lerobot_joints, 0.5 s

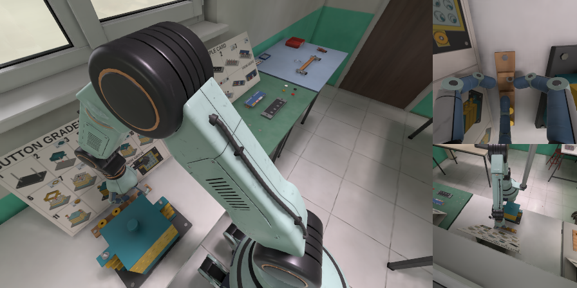R joints -16 23 107 -4 40 -128, 429 128 28, -1 1 -100, -84 55 1, 34, tips 0 -25 133, 21 12 133, -22 13 133. Torso joints 186. Base. Camera 26 150 631, 41 -50 -77, -77 -63 0
{"j1.pos": -15.7, "j2.pos": 23.0, "j3.pos": 107.4, "j4.pos": -3.9, "j5.pos": 39.7, "j6.pos": -128.4, "grip.pos": 24, "thumb_x.pos": 0.0, "thumb_y.pos": -25.4, "thumb_z.pos": 132.8, "index_x.pos": 21.2, "index_y.pos": 12.1, "index_z.pos": 132.5, "middle_x.pos": -21.5, "middle_y.pos": 12.8, "middle_z.pos": 132.7, "t1.pos": 186.1, "forward.pos": 0.0, "left.pos": 0.0, "turn_left.pos": 0.0}

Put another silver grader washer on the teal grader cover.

{"j1.pos": -15.9, "j2.pos": 23.1, "j3.pos": 110.9, "j4.pos": -3.8, "j5.pos": 36.8, "j6.pos": -160.7, "grip.pos": 24, "thumb_x.pos": 0.0, "thumb_y.pos": -25.3, "thumb_z.pos": 132.8, "index_x.pos": 21.4, "index_y.pos": 12.3, "index_z.pos": 132.7, "middle_x.pos": -21.6, "middle_y.pos": 12.9, "middle_z.pos": 132.7, "t1.pos": 186.1, "forward.pos": 0.0, "left.pos": 0.1, "turn_left.pos": 0.0}
